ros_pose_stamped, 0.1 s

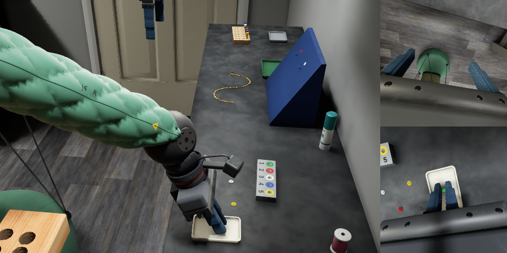R 824 -432 20, 42 0 -91, 0 -100 0, 9. L 641 -22 245, 0 0 -100, 0 -100 0, 110. Camera 829 -963 590, -9 83 -56, 99 11 0
right_pose: {position: {x: 0.8238, y: -0.4322, z: 0.0195}, orientation: {x: 0.976, y: -0.001, z: 0.216, w: 0.000}}
right_gripper: {position: 0.0088}
left_pose: {position: {x: 0.6411, y: -0.0221, z: 0.2450}, orientation: {x: -1.000, y: 0.000, z: 0.001, w: 0.001}}
left_gripper: {position: 0.1100}

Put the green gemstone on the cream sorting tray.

right_pose: {position: {x: 0.8240, y: -0.4316, z: 0.0200}, orientation: {x: 0.977, y: -0.001, z: 0.215, w: 0.000}}
right_gripper: {position: 0.0162}
left_pose: {position: {x: 0.6411, y: -0.0214, z: 0.2455}, orientation: {x: -1.000, y: 0.000, z: 0.001, w: 0.001}}
